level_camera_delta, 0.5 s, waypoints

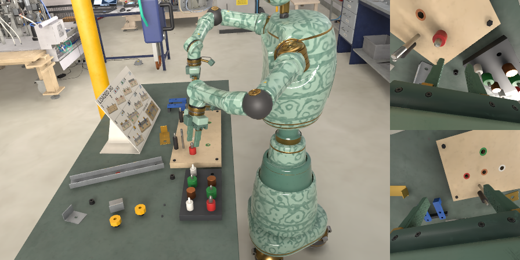R -44 664 1548, 0 100 0, -6 0 -100, 110. L -65 718 1142, -18 98 -10, 52 1 -86, 43. Base. Camera 1693, -4 50 86, 100 8 0

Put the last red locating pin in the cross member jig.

R500500500500500500500 L535504297501465500500 B500500500
